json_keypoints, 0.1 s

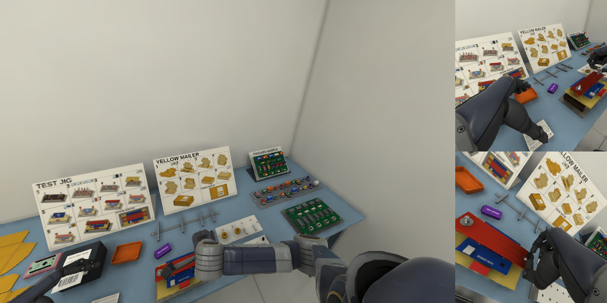R 410 -37 100, 1 -1 -100, 100 1 1, 7, tips 18 31 107, 18 61 108, 6 45 65, -10 41 58, -21 41 52. L 412 304 147, 0 -56 -83, -94 29 -19, 96, tips 15 12 123, 21 -106 124, 4 -106 125, -13 -107 122, -28 -104 102. Base. Camera 117 -30 715, 80 -30 -53, -35 -94 0
{"right": {"points": [408.0, -34.9, 219.5, 396.4, -36.7, 99.4, 423.0, -36.5, 99.8], "thumb": [17.9, 31.3, 106.6], "index": [18.4, 61.2, 107.6], "middle": [6.3, 44.7, 64.7], "ring": [-10.3, 41.2, 57.8], "little": [-21.4, 40.9, 52.2]}, "left": {"points": [412.5, 371.1, 246.1, 357.4, 320.1, 136.0, 466.4, 287.0, 157.9], "thumb": [15.1, 12.0, 123.1], "index": [21.1, -105.7, 124.2], "middle": [4.0, -106.2, 125.3], "ring": [-12.5, -106.9, 121.5], "little": [-28.1, -104.4, 102.2]}, "base": [0.0, 0.0, 0.000]}

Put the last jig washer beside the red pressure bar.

{"right": {"points": [408.6, -35.3, 218.1, 400.3, -36.9, 98.0, 420.3, -36.7, 98.2], "thumb": [18.0, 34.6, 104.6], "index": [18.9, 57.9, 106.0], "middle": [6.3, 44.8, 64.7], "ring": [-10.4, 41.4, 57.7], "little": [-20.6, 40.0, 52.6]}, "left": {"points": [412.4, 370.9, 246.3, 357.3, 320.0, 136.2, 466.3, 286.9, 158.1]}, "base": [0.1, -0.2, 0.000]}
